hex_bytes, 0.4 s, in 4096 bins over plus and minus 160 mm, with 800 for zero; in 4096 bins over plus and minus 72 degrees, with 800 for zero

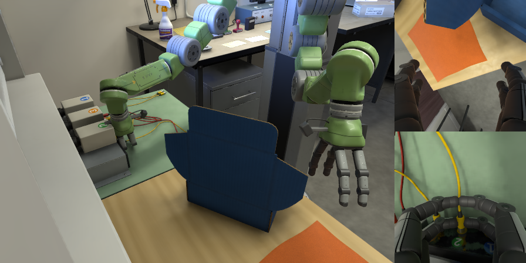R -274 604 841, -6 95 29, 44 29 -85, 0, tips 19 -7 130, 18 4 131, -18 11 128, -18 -10 129. L 290 445 451, -4 94 -34, -3 34 94, 126, tips 18 74 147, 18 -74 147, -18 -74 147, -18 74 147. Base. Camera 619, -1 55 83, 100 2 0

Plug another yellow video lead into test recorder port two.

8038027FC800800800CC68036748A9800A279228009AE8ED8006318F87FD8027FD8008008000008008008008008008008008008008008008007FC8007FF
